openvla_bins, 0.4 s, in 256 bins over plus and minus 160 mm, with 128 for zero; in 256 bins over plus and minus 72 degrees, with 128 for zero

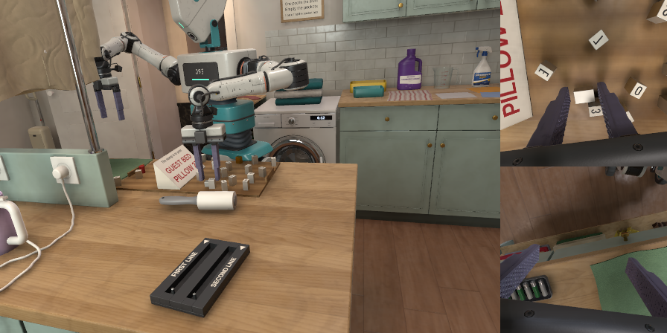R -603 -220 1528, 8 94 34, 79 15 -60, 128. L -130 32 1117, 8 94 34, 98 -3 -17, 41. Base. Camera 433, -8 -94 -34

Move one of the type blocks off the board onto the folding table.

128 128 128 128 128 128 255 129 137 131 128 128 128 82 128 128 128
